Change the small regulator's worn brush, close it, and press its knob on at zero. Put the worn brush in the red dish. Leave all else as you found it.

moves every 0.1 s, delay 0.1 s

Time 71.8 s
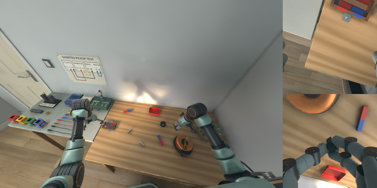C542 R561655340487598517408495462002t500489645i512511646m488504646e590624257 L414656337500600500599500514126t500575645i512426647m488426647e426622263

R476518545510506502500
R476519546510506503500
R476519546511506503500
R477519544511506503500
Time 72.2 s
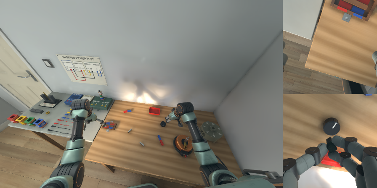C542 R552663359486594531405496469001t500489644i512511646m488504646e572628264 L415656337500600500599500514126t500575645i512426647m488426647e426622262

R477519544511506503500
R478519543510506503500
R479518542510506503500
R480517539509506503500
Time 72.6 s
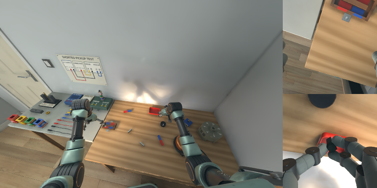C542 R542671378485588545403495476001t500489644i512511646m488504646e560626273 L415656337500600500599500514126t500575645i512426647m488426647e426622262

R482516536509505502500i500491496m500499499
R484515533508505502500
R487512527507504502500
R491509520505503502500
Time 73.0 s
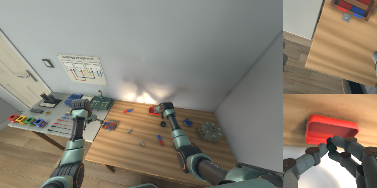C542 R534677392485583554402495482001t500489644i512511646m488504646e553622281 L415656337500600500599500514126t500575645i512426647m488426647e426622262

R495505511503502501500
hold
hold
hold
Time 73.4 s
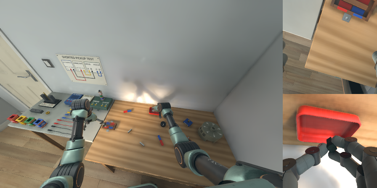C542 R533679395486581557402494483001t500489644i512511646m488504646e552621283 L415656337500600500599500514126t500575645i512426647m488426647e426622262

hold
hold
R502499499
R502499500
hold
